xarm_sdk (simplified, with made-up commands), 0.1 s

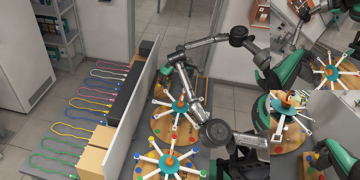R 573 -255 116, 1 0 -100, 58 82 1, 32, tips 15 23 124, 24 70 126, 6 70 125, -10 40 66, -22 39 59. L 455 -54 318, -1 0 -100, 34 94 -1, 54, tips 15 -13 124, 21 -81 126, 4 -81 125, -12 -82 122, -28 -83 109. Base. Camera 451 790 1023, 22 -70 -68, -96 -29 -1
right.set_servo_cartesian([573.2, -254.9, 115.8, 179.4, 0.3, 144.8])
right.set_gripper_position(280)
right.move_thumb(14.9, 23.4, 124.5)
right.move_index(23.5, 69.9, 125.5)
right.move_middle(6.4, 70.1, 124.8)
right.move_ring(-9.6, 40.3, 65.8)
right.move_little(-21.6, 38.9, 59.2)
left.set_servo_cartesian([455.5, -53.9, 318.2, -179.6, -0.4, 160.0])
left.set_gripper_position(474)
left.move_thumb(15.1, -12.6, 124.5)
left.move_index(21.0, -81.3, 125.6)
left.move_middle(4.1, -81.0, 125.4)
left.move_ring(-12.4, -81.6, 121.6)
left.move_little(-27.7, -83.5, 109.2)
base.move(0.0, 0.0, 0.0)

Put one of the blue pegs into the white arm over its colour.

right.set_gripper_position(275)
right.move_thumb(14.7, 23.5, 123.9)
right.move_index(24.0, 69.4, 125.2)
right.move_middle(6.3, 70.3, 124.9)
right.move_ring(-9.6, 40.3, 65.9)
right.move_little(-21.5, 38.9, 59.2)
left.set_servo_cartesian([455.7, -53.7, 312.6, -179.7, -0.2, 159.8])
left.move_thumb(15.3, -12.3, 124.5)
left.move_index(20.9, -80.8, 125.6)
left.move_middle(4.2, -81.1, 125.3)
left.move_ring(-12.4, -81.8, 121.7)
left.move_little(-27.7, -83.7, 109.2)
base.move(0.0, -0.1, 0.0)
